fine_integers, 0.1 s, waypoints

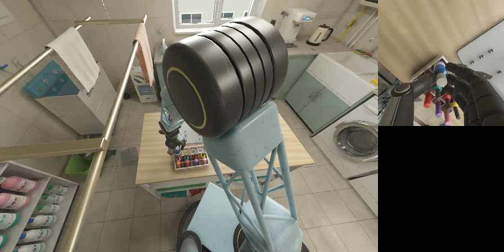R 293 510 114, 8 0 -100, 100 -1 8, 21, tips 0 -22 176, 30 18 177, 0 21 178, -30 18 177. Base. Head 31 53. Camera 3 242 874, 51 31 -80, 51 -86 0
29297,51016,11448,21988,21699,888,2059,0,-2248,17583,3034,1836,17698,0,2141,17839,-3034,1847,17692,0,0,0,5395,9296

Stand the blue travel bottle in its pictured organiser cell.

29250,50945,11240,22042,21560,931,2221,0,-2336,17575,3034,1838,17691,0,2250,17840,-3034,1854,17687,12,2,4,5368,9295
